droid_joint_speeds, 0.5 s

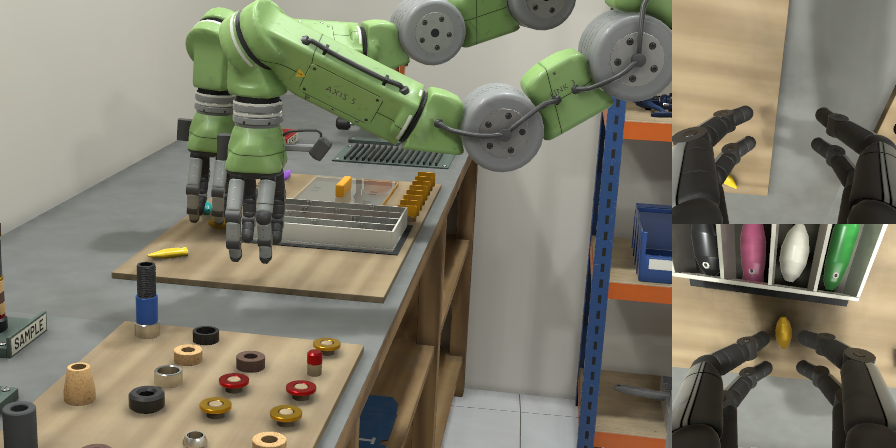R joints -17 44 16 34 144 109 68, 660 -27 836, 6 1 -100, -5 100 0, 27, tips 18 -22 146, 18 22 146, -18 21 146, -18 -21 146. L joints 5 8 38 69 115 154 20, 544 236 870, 0 0 -100, 0 100 0, 63, tips 18 40 146, 18 -40 146, -18 -39 146, -18 39 146. Torso joints 697. Base. Camera 320 1562 1262, 9 -96 -26, -99 -10 3

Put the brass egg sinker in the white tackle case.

[0.00, 0.04, -0.07, -0.03, 0.04, -0.08, 0.04, 0.78, 0.000, 0.000, 0.000, 0.000, 0.000, 0.000, 0.000, 0.000, 0.000, 0.000, 0.000, 0.000, 0.00, 0.00, 0.00, 0.00, 0.00, 0.00, 0.00, 0.50, 0.000, 0.000, 0.000, 0.000, 0.000, 0.000, 0.000, 0.000, 0.000, 0.000, 0.000, 0.000, 0.000, 0.000, 0.000, 0.000]
